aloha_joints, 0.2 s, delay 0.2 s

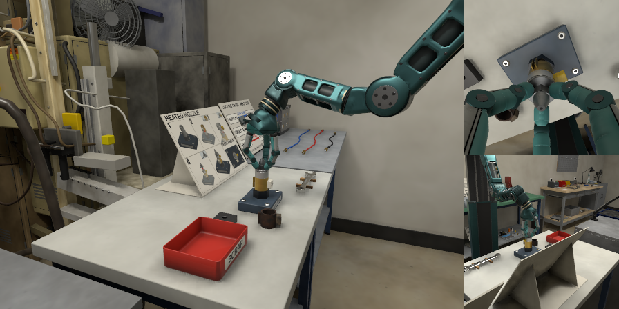R joints -6 29 75 30 -77 131, 577 103 133, 0 0 -100, -58 -82 0, 20, tips 0 -19 153, 16 9 153, -14 8 153. Torso joints 844. Base. Camera 46 781 369, 68 -70 -24, -72 -70 0
[-0.100, 0.505, 1.302, 0.518, -1.340, 2.286, 0.13, 0.000, -0.019, 0.153, 0.016, 0.009, 0.153, -0.014, 0.008, 0.153, 0.844, 0.000, 0.000, 0.000]

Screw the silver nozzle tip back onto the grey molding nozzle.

[-0.065, 0.707, 0.930, 0.697, -1.691, 1.534, 0.18, 0.000, -0.021, 0.152, 0.019, 0.011, 0.152, -0.017, 0.010, 0.152, 0.844, 0.000, 0.000, 0.000]
